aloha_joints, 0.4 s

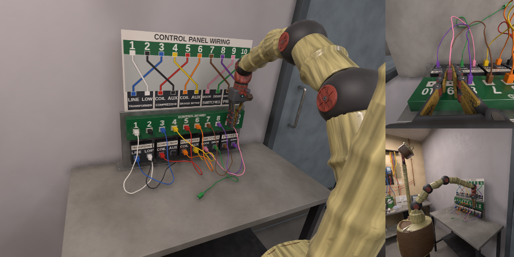R joints 10 39 18 55 2 64 -19, 798 -129 216, 7 1 -100, -15 99 0, 13. Torso joints 260. Base. Camera -116 371 612, 87 -28 -40, -27 -96 8
[0.176, 0.682, 0.315, 0.951, 0.027, 1.116, -0.335, 0.10, 0.260, 0.000, 0.000, 0.000]

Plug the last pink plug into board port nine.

[0.174, 0.700, 0.305, 0.932, 0.027, 1.128, -0.334, 0.00, 0.260, 0.000, 0.000, 0.000]
